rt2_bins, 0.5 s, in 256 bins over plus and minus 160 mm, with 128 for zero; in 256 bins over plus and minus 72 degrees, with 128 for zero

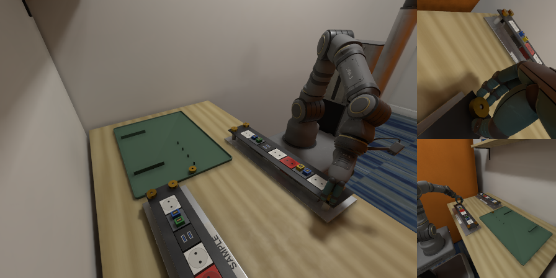R 378 318 63, 0 0 -100, 97 24 0, 24, tips 6 20 103, 20 58 105, 3 57 105. Base. Camera 795 450 453, -40 -73 -55, -87 50 -3

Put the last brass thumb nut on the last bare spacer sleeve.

0 127 128 129 128 128 128 133 131 127 129 126 130 128 128 130 128 128 128 128
